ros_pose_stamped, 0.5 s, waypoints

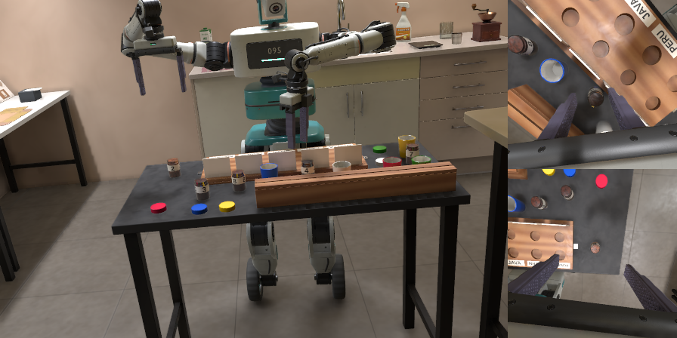R 401 -360 320, 0 0 -100, 0 -100 0, 128. L 461 72 130, -4 -5 -100, -85 53 0, 62. Base. Camera 1987 126 642, -92 -12 -36, -9 99 -10
right_pose: {position: {x: 0.4007, y: -0.3597, z: 0.3195}, orientation: {x: -1.000, y: 0.000, z: 0.000, w: 0.001}}
right_gripper: {position: 0.1280}
left_pose: {position: {x: 0.4611, y: 0.0722, z: 0.1303}, orientation: {x: 0.485, y: -0.874, z: 0.015, w: 0.030}}
left_gripper: {position: 0.0619}
base: {forward: 0.0000, left: 0.0000, turn_left: 0.000}

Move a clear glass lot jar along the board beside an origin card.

right_pose: {position: {x: 0.4005, y: -0.3597, z: 0.3196}, orientation: {x: -1.000, y: 0.000, z: -0.001, w: 0.000}}
left_pose: {position: {x: 0.4727, y: 0.0979, z: 0.0929}, orientation: {x: 0.304, y: -0.951, z: 0.014, w: 0.048}}
base: {forward: -0.0004, left: 0.0000, turn_left: 0.000}
